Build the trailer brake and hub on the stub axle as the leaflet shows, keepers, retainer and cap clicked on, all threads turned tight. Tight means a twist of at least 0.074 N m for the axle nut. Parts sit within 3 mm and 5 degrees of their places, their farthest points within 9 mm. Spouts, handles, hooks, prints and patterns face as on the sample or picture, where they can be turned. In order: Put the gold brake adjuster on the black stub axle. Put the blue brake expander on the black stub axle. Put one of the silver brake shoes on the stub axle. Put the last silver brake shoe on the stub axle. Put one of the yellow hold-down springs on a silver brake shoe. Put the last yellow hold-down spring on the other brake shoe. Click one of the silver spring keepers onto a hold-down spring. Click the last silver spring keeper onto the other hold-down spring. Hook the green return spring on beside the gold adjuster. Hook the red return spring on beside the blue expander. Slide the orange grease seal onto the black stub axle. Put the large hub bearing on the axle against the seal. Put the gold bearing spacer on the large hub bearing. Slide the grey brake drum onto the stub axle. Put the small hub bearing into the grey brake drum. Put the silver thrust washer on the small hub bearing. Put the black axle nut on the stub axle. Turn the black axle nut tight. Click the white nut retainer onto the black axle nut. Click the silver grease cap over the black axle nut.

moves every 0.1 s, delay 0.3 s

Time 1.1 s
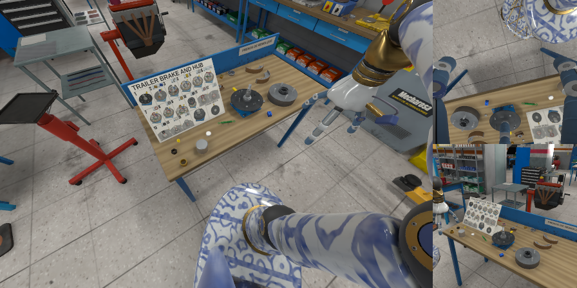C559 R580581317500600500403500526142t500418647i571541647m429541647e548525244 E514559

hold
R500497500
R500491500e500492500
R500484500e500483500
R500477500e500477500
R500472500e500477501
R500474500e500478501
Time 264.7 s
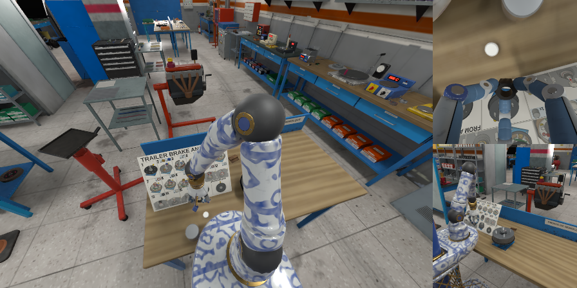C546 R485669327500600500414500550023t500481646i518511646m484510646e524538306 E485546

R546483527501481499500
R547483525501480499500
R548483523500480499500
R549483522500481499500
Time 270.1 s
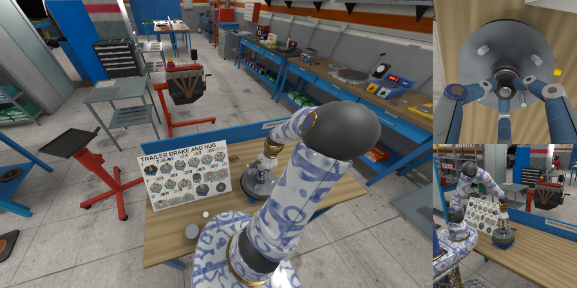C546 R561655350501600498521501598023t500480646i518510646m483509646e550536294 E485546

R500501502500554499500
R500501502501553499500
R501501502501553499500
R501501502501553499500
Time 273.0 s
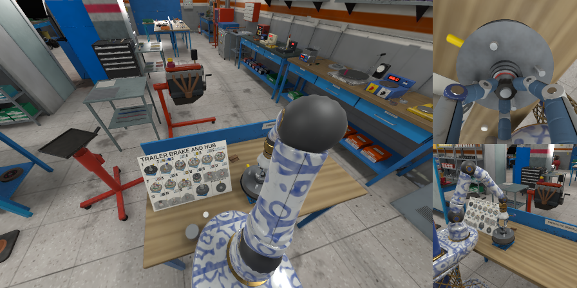C546 R561655350500600499521499402025t500480646i518511646m482510647e540535297 E485546

R500500499500447500500t500495500i505502500m495504499
R500500500500445501500m495504500
R500499501500445501500t500496500i502501500m497502499
R500499500500445500500t500498500m499501500
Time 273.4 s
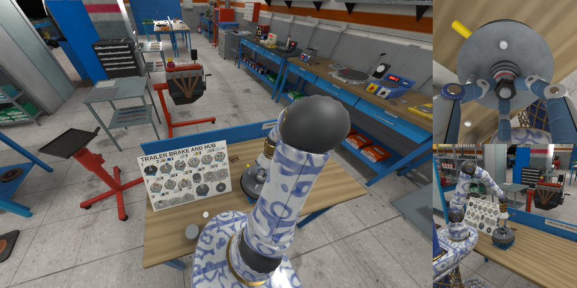C546 R561655350500600499552500414030t500477646i521512646m480511647e541535297 E485546

R500500499500445500500
R500500500500445501500
R500500500500445501500
R500500500500445501500
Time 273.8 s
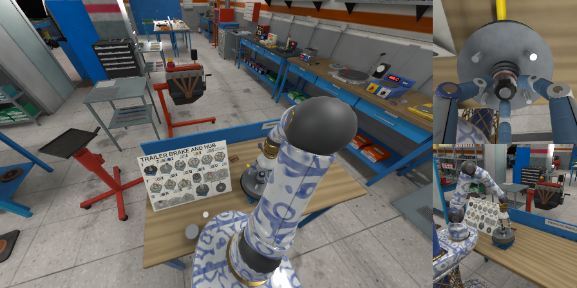C546 R561655350500600499597500477039t500473646i524514646m476514646e543535296 E485546

R499500500500445500500e510501497
R500500500500445500500
R500500500500446501500
R500500500500446501500
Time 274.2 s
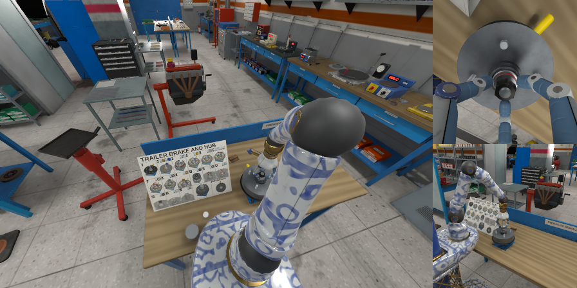C546 R561655350500600499585501553039t500472646i524514646m476514646e546535295 E485546

R500499501501445500500
R500499500501445500500
R499500500500445500500
R500500500500445500500
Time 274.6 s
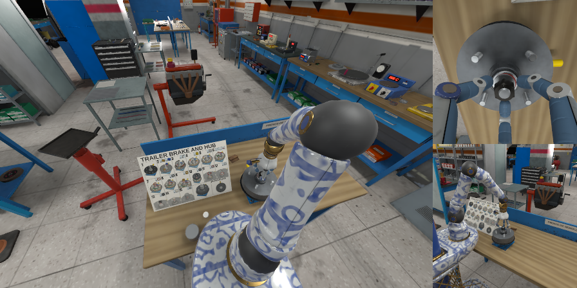C546 R561655350500600499522501597039t500472646i524514646m476514646e550535294 E485546

R500500500500445501500
R500500500500445501500e514503496
R500500500500445500500
R500500500501446500500
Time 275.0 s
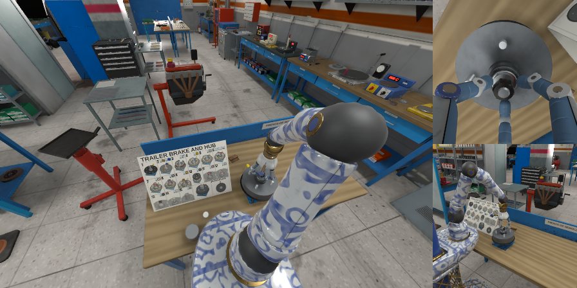C546 R561655350500600500446500584039t500472646i524514646m476514646e552536293 E485546

R499499500501446500500
R500500500500445500500
R500500500500445500500e519506495
R500500500501448500500t500502500i498499500m502499500
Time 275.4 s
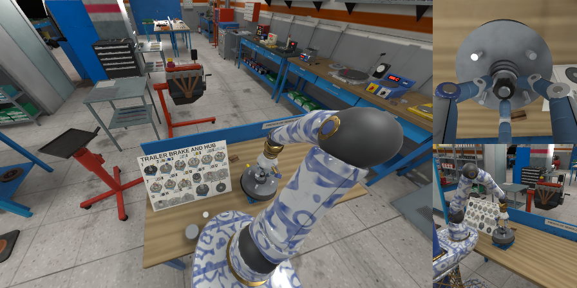C546 R561655350500600499402500521039t500472646i524514646m476514646e558537291 E485546

R500500500501464500500t500504500i496498500m504498500
R500500500500482500500t500504500
R500499501500494500500t500504500i496498500m504497500
R500499500500503500500t500504500i496498500m504497500
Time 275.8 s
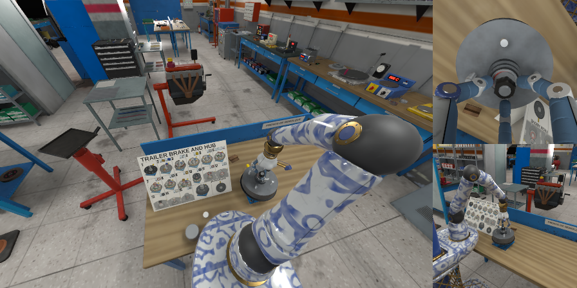C546 R561655350500600499416500446039t500473646i524514646m476514646e564539289 E485546

R500500499500523500500t500504500i496498500
R500501500499543500500t500504500i499499500m504498500
R499500500499554500500t500499500i501500500m504498500
R499500500500556500500t500503499i496498499m503498499
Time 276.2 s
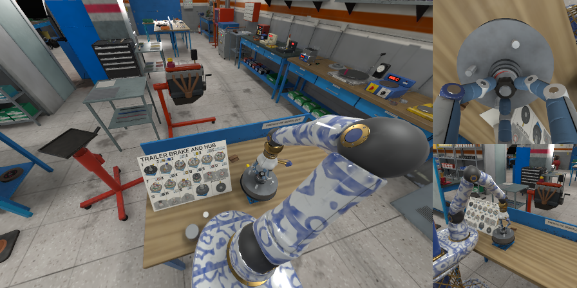C546 R561655350500600500425500434029t500478646i520512647m481511646e566540289 E485546

R500501499500556500500t500507497i490495496m507496496
R500500499499556500500t500512495i486492493m512493493
R500500500499556500500t500512495m513493493
R499500500500556500500
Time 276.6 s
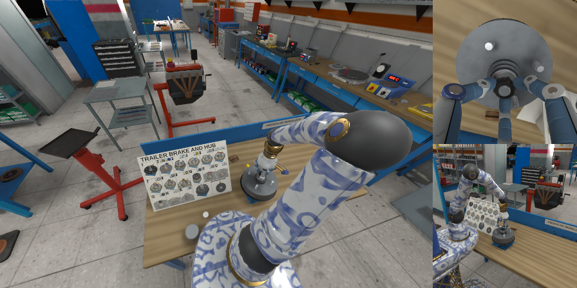C546 R561655350500600499400500498027t500477647i520511647m483510647e559537291 E485546

R499500499500556500500i489492494e492498502
R499500499499555500500
R499500499499555500500
R499500499500556500500
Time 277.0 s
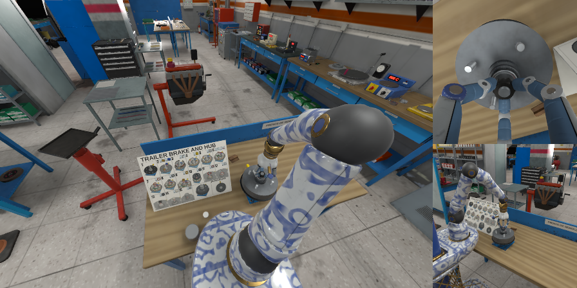C546 R561655350500600500430500571024t500479646i517510646m483509646e553536293 E485546

R499500499500556500500i490491494
R499500500499556500500
R499500500499556500500
R498500500500556499500
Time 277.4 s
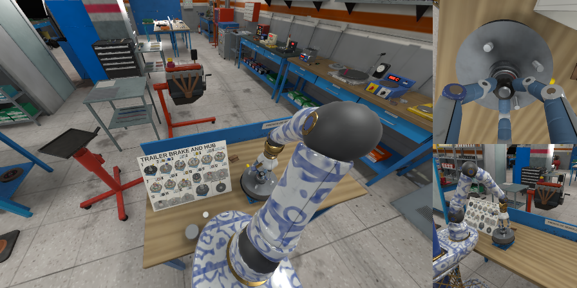C546 R561655350500600500502500600024t500479646i517511646m483509646e550535294 E485546

R498500500500555499500e495499501
R499500500500555500500
R499500500500556500500i490489494m513492493
R499500500500556500500
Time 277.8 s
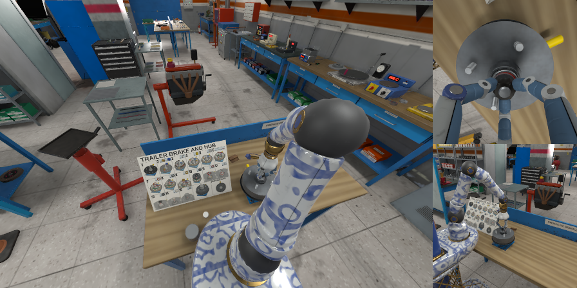C546 R561655350500600499574500567024t500480646i517511646m483510646e546535295 E485546

R499500501500556500500
R499500501500555500500
R499500501500555499500
R499500501500556499500
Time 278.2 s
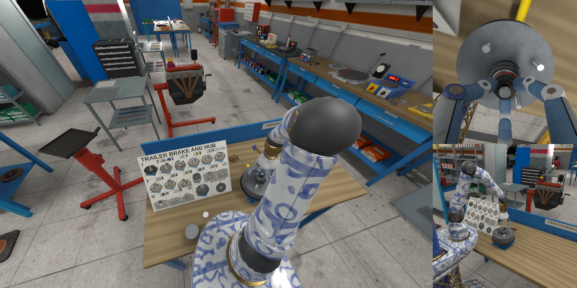C546 R561655350500600500600500494024t500480646i517511646m484510646e544535296 E485546

R500500501500556500500e496500502
R500500501500552500500
R500500501500533500500m511491493
R500500501500513499500
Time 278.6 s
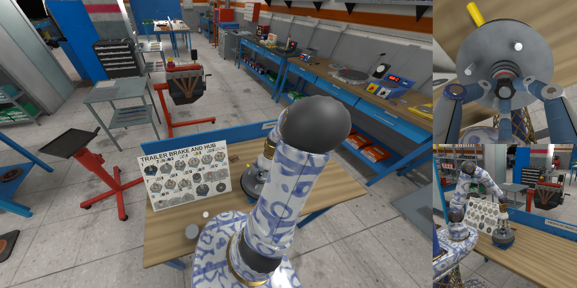C546 R561655350500600500565500424024t500480646i518510646m484510646e541535297 E485546

hold
hold
R500500501500500500500t500508497i492492496m509493496
R500500501500501500500t500503499i497497499m503498499
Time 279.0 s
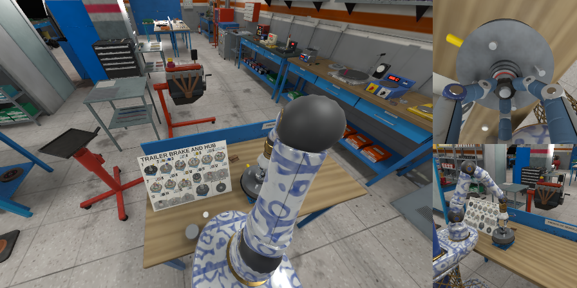C546 R561655350500600500520500402024t500480646i518510646m484510646e540535298 E485546

R500500501500499500500t500499500i501500500m499500500
R500500500500494500500t500499500i501501500m499500500
R500500500500475501500t500498500i502500500m498501500
R500500500499456501500t500497500i502501500
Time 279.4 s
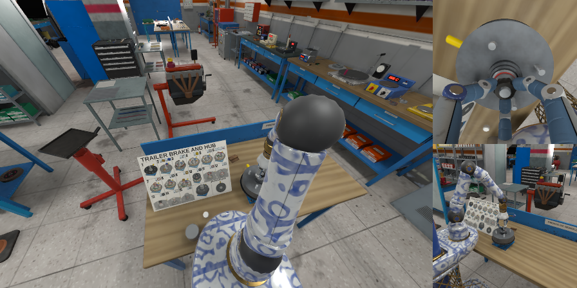C546 R561655350500600500518500402024t500480646i518510646m484510646e540535298 E485546

R500500500500445500500t500496500i504501500m497502500
R500500500500443500500
R500500500500444500500i502501499m498502499
R500500501500444501500m499501499e510501497
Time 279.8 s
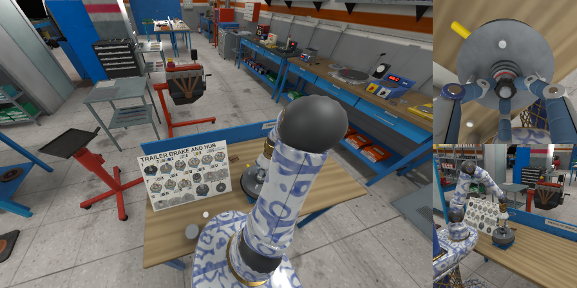C546 R561655350500600499550500413029t500477647i520512647m481511646e541535297 E485546

R500500500500444501500m499501500
R500500500500444501500t500499500i500500501m498501501
R500500500500444500500
R500500500500444500500
